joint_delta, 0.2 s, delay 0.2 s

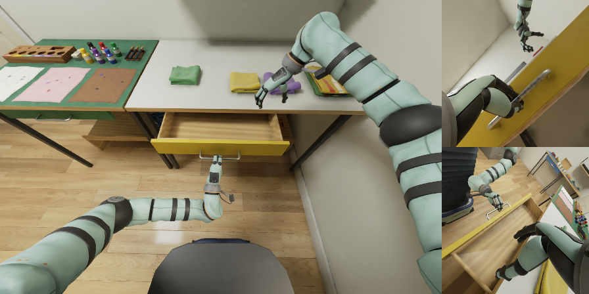R joints 87 48 -48 66 132 -110 -23, 628 -178 871, 0 -22 -98, -6 97 -22, 68, tips 13 -1 104, 18 79 105, 4 80 105. L joints 49 22 -86 85 -41 -108 148, 511 10 690, 94 -8 -33, -33 2 -94, 0, tips 12 -36 103, 17 -40 103, 4 -35 102. Torso joints 134. Base. Head 0 41. Camera 221 0 1224, 53 0 -84, 0 -100 0

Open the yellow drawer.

R499501500502500501500501t500500500i500500501 L487499497515494491491501t507465477i498521487m501507495 B500500500 E500500
